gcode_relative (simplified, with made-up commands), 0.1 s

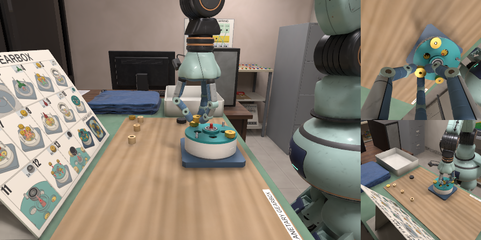R 345 189 121, 0 -1 -100, -96 -28 0, 20, tips 0 -18 145, 15 8 144, -15 9 145. Base. Camera 286 726 288, 18 -93 -31, -98 -19 1

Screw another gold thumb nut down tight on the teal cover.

G91 G1 X-0.5 Y3.5 Z-3.5 A0.1 B-0.1 C0.5 S4.7
